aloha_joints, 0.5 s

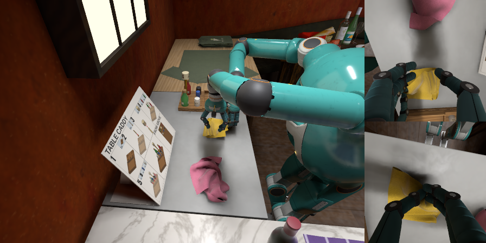R joints 82 57 -76 124 80 -81 -18, 361 -124 57, -1 3 -100, -22 98 3, 0, tips 0 -7 145, 12 3 147, -12 5 147. L joints 111 32 -93 90 -78 73 69, 449 -22 115, -1 0 -100, 99 -16 -1, 36, tips 0 27 145, 12 -25 147, -12 -26 147. Torso joints 463. Base. Camera 484 719 711, 11 -78 -61, -99 -11 -4
[1.938, 0.557, -1.624, 1.572, -1.359, 1.270, 1.208, 0.28, 0.000, 0.027, 0.145, 0.012, -0.025, 0.147, -0.012, -0.026, 0.147, 1.429, 0.993, -1.319, 2.159, 1.392, -1.413, -0.312, 0.00, 0.000, -0.007, 0.145, 0.012, 0.003, 0.147, -0.012, 0.005, 0.147, 0.463, 0.000, 0.000, 0.000]

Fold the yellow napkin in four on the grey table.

[1.936, 0.556, -1.625, 1.571, -1.360, 1.269, 1.207, 0.29, 0.000, 0.027, 0.145, 0.012, -0.026, 0.146, -0.012, -0.026, 0.147, 1.489, 1.089, -1.277, 2.048, 1.512, -1.450, -0.816, 0.00, 0.000, 0.008, 0.137, 0.012, -0.011, 0.140, -0.012, -0.007, 0.141, 0.463, 0.000, 0.000, 0.000]
